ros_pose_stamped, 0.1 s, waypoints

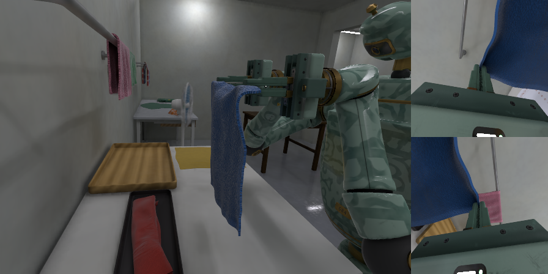R 533 -74 378, 100 3 -3, 3 1 100, 3. L 532 94 376, 100 -3 -4, -4 1 -100, 3. Base. Camera 694 453 386, -23 -94 -26, -97 22 6
right_pose: {position: {x: 0.5326, y: -0.0743, z: 0.3784}, orientation: {x: 0.498, y: 0.518, z: 0.496, w: 0.488}}
right_gripper: {position: 0.0032}
left_pose: {position: {x: 0.5319, y: 0.0942, z: 0.3763}, orientation: {x: -0.502, y: 0.518, z: -0.496, w: 0.484}}
left_gripper: {position: 0.0034}
base: {forward: 0.0000, left: 0.0000, turn_left: 0.000}

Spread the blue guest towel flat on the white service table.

right_pose: {position: {x: 0.5333, y: -0.0745, z: 0.3793}, orientation: {x: 0.498, y: 0.518, z: 0.496, w: 0.488}}
right_gripper: {position: 0.0049}
left_pose: {position: {x: 0.5321, y: 0.0945, z: 0.3758}, orientation: {x: -0.502, y: 0.517, z: -0.495, w: 0.486}}
left_gripper: {position: 0.0050}
base: {forward: -0.0004, left: -0.0001, turn_left: 0.000}
